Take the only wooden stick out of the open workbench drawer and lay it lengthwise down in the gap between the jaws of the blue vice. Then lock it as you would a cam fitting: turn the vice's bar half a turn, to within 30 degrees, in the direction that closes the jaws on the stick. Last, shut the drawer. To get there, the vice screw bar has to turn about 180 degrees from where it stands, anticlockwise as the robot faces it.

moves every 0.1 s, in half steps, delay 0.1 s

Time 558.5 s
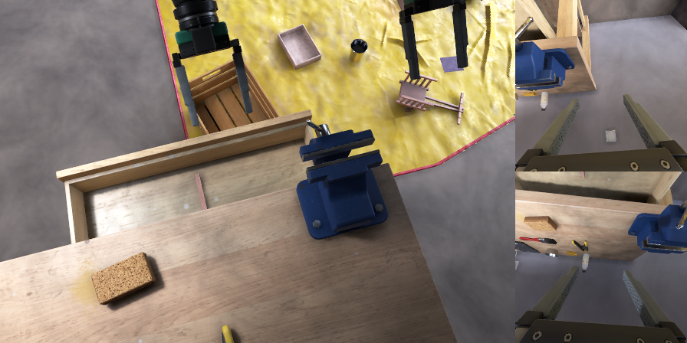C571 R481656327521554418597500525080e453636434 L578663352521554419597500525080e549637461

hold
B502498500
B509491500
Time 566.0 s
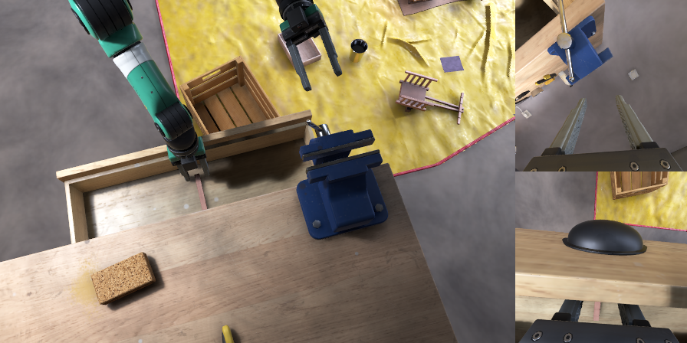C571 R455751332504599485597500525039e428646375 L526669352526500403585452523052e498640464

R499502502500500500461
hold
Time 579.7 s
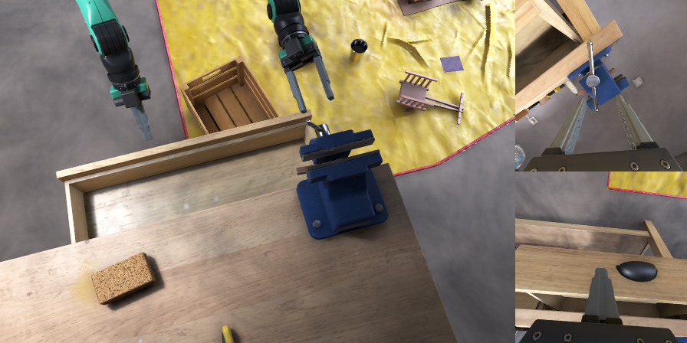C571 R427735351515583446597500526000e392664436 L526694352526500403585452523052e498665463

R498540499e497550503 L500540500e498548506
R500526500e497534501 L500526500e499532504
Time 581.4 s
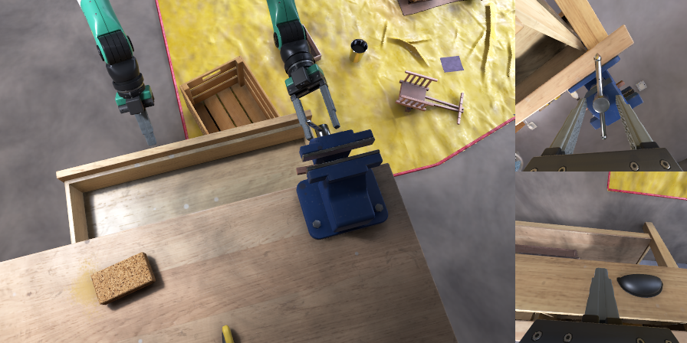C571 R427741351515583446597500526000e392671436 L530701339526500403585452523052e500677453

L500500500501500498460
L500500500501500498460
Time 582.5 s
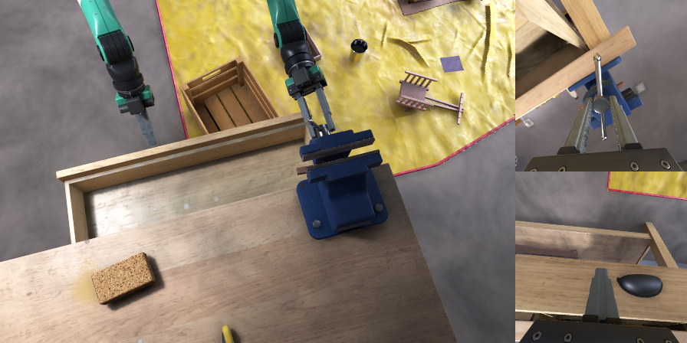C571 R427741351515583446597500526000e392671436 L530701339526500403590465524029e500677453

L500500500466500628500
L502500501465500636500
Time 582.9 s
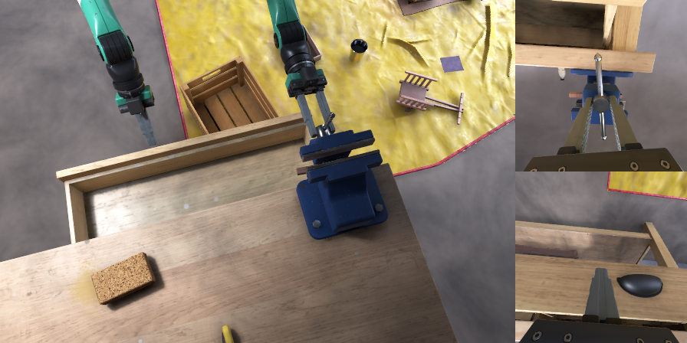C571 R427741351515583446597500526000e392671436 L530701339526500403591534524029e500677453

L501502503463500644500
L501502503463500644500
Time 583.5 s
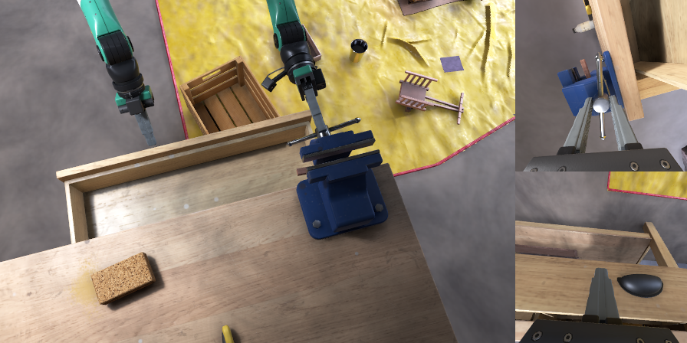C571 R427741351515583446597500526000e392671436 L530700339526500403501600500029e500677453

L501502504463500642500
L501502504465500638500
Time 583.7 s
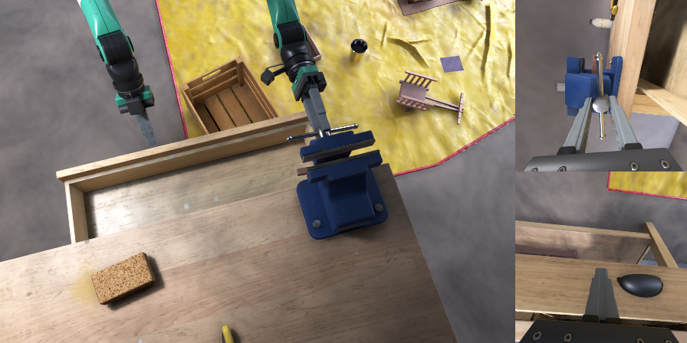C571 R427741351515583446597500526000e392671436 L530700338526500403463592490029e500677453

L501502504468500620500
L500502506474500597500
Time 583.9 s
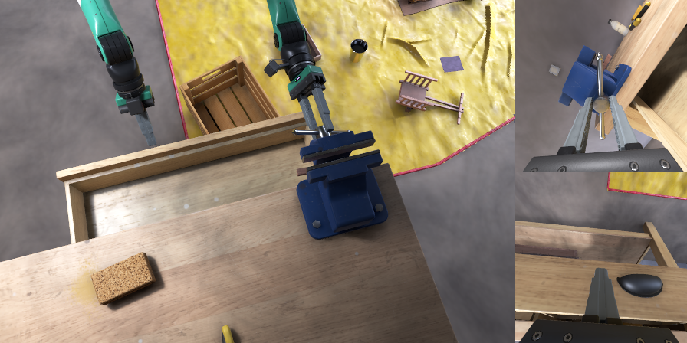C571 R427741351515583446597500526000e392671436 L530700338526500403432571482029e500677453

L500502506484500562500
L500502506491500533500
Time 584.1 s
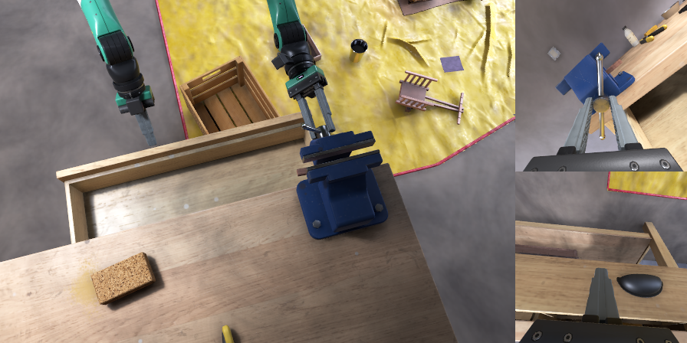C571 R427741351515583446597500526000e392671436 L530700338526500403416549478029e500677453

hold
hold
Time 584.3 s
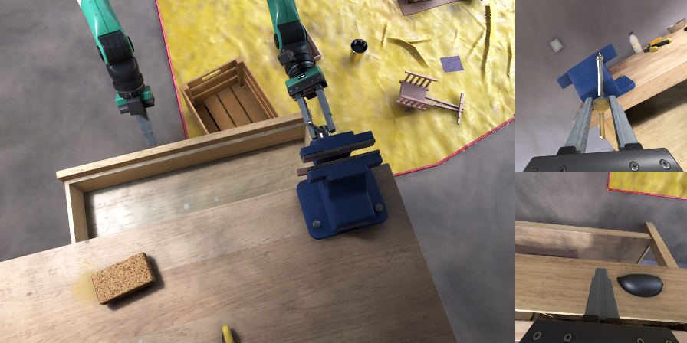C571 R427741351515583446597500526000e392671436 L530700338526500403412542477029e500677453

hold
hold
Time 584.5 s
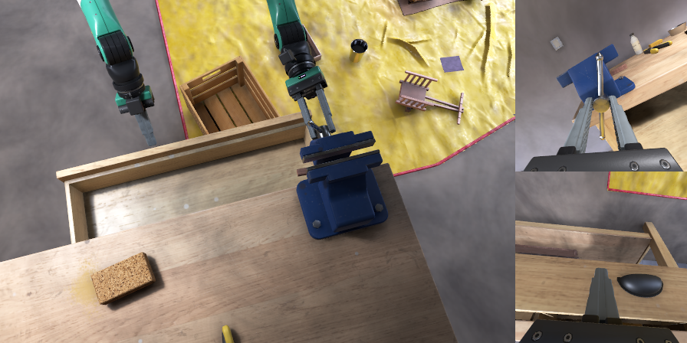C571 R427741351515583446597500526000e392671436 L530700338526500403412541477029e500677453

R503500484 L500502506500500500515
R509500467 L500502506500500500531
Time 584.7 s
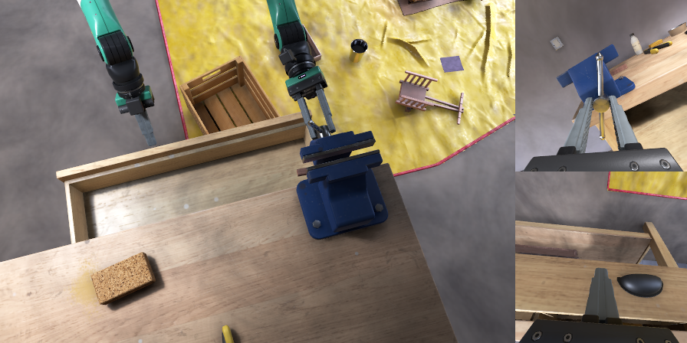C571 R427741350515583446597500526000e393671436 L530700338526500403412541477029e499677453

R515500450498500499500
R516502444496500499500 L499502508500500500532
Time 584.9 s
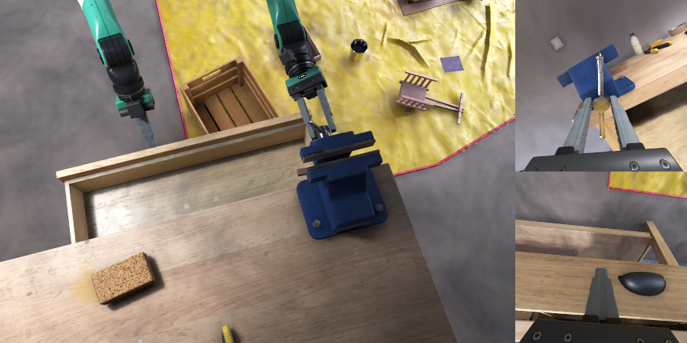C571 R428741347515583445597500526000e395673434 L530701339526500403412540477046e499677453

R517500436492500499500 L494500517
R518500432490500499500 L491500533501500498511
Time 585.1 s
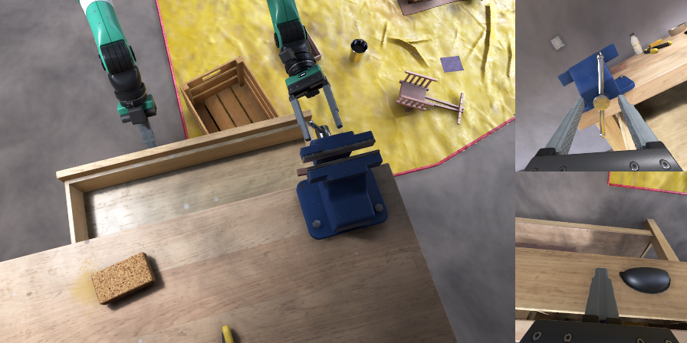C571 R429742342515582444597500526000e397675431 L530701340526500403412540476064e499677454

R522498415484500497500 L486500554
R528498389478500495500 L483498564500500500506
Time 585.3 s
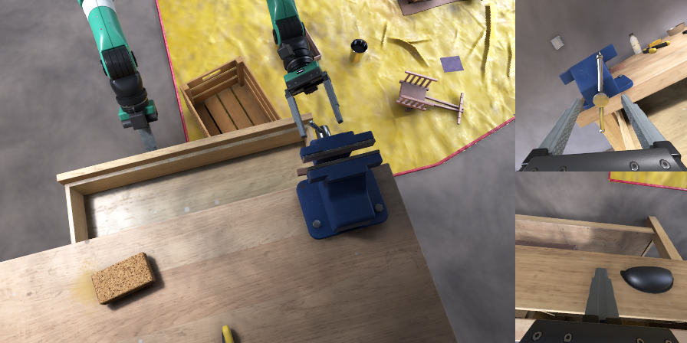C571 R430742338515580442597500526000e399677428 L529701344526500403412541477072e498675457

R534496372475500494500 L480498571
R536496367473500493500 L480498571
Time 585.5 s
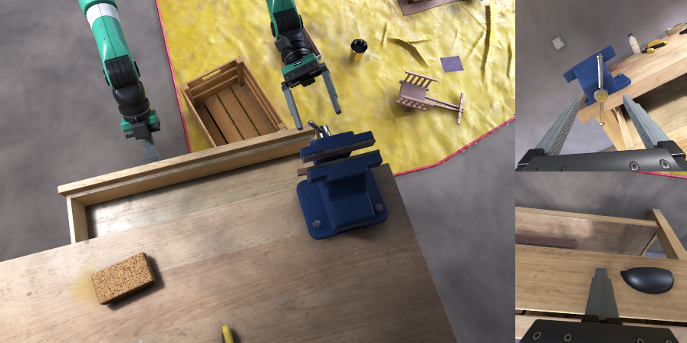C571 R432742329516576438597500526000e402679422 L527701350526501403412541477078e497673462

R537494365471500492500 L485498558
R535494362471500492500 L491500541
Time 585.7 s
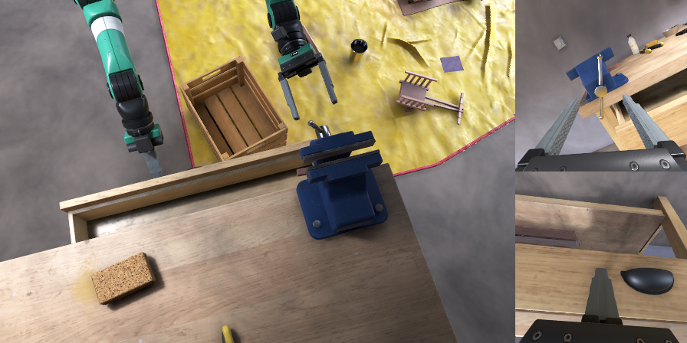C571 R435742319518572432597500526000e405681416 L526701356526501403412540477078e496670466

R536494360471500492500 L494498523
R535492362473500493500
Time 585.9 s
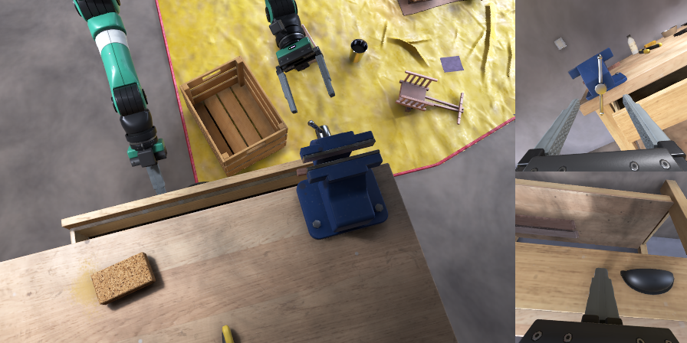C571 R438742309519566427597500526000e408683408 L525701358526501403412540477078e495669468

R534492372475500494500
R530494385477500494500
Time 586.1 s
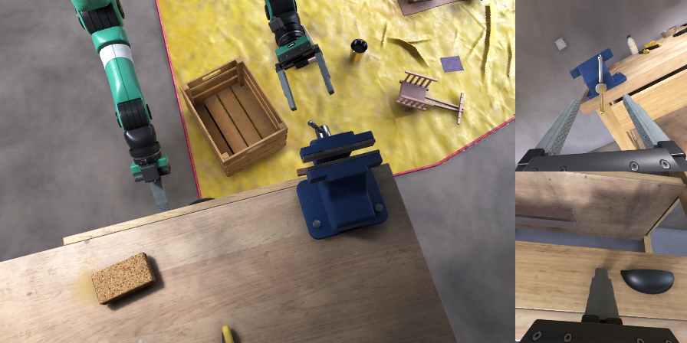C571 R441742299520560423597500526000e410683400 L525701359526501403412540477078e495668468

R524494409481500494500
R520494429487500496500
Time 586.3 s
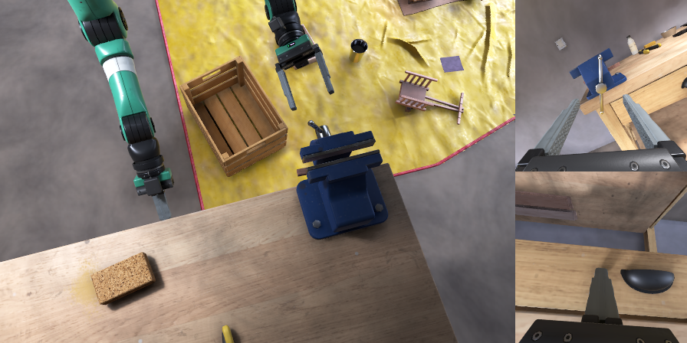C571 R443742291521555419597500526000e412683394 L525701359526500403412540477078e495668468

R514496444491500497500
R512496451492500497500
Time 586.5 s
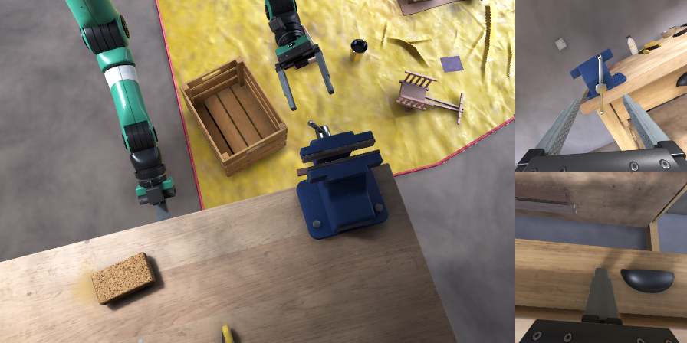C571 R444742287522553418597500526000e414683390 L525701359526500403412540477078e495668468

R512496458492500497500 L501500496
R509496467
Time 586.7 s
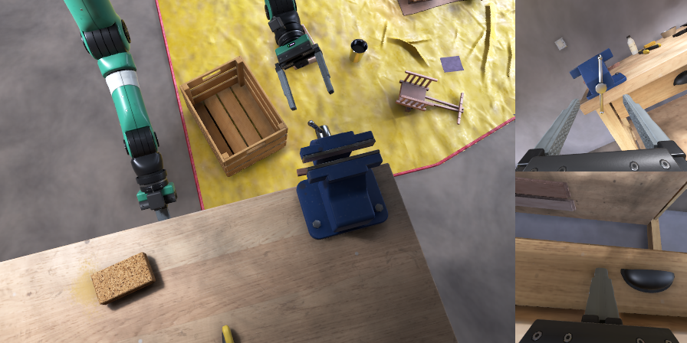C571 R445742284522551417597500526000e415682387 L525701359526500403412540477078e495668468

R506496477
hold
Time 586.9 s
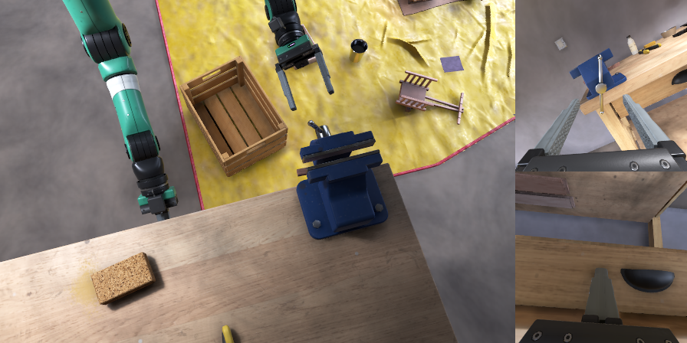C571 R445742282522550417597500526000e415682385 L525701359526500403412541477078e494668468

R503496491
hold
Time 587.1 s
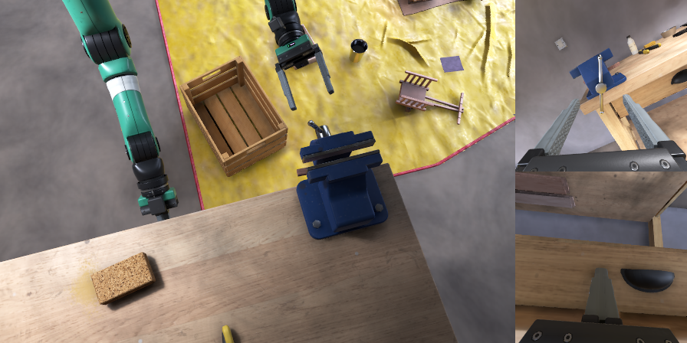C571 R445742282522550417597500526000e415682385 L525701359526500403412541477078e494668468

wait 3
R497494508498500499514
R494490525498500499540
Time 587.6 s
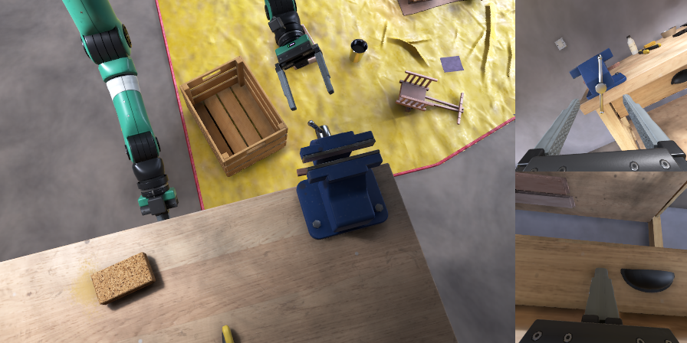C571 R445742282522551417597500526000e415682385 L525701359526500403412540477078e494668468

R486488556498500499540
R477490587500500500540
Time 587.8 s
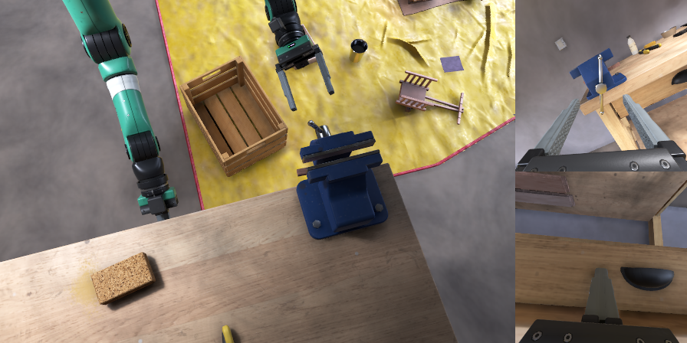C571 R445740283522549416597500526009e414682389 L525701358526500403412540477078e494668468

R475490601500500500540
R475486599500500500540
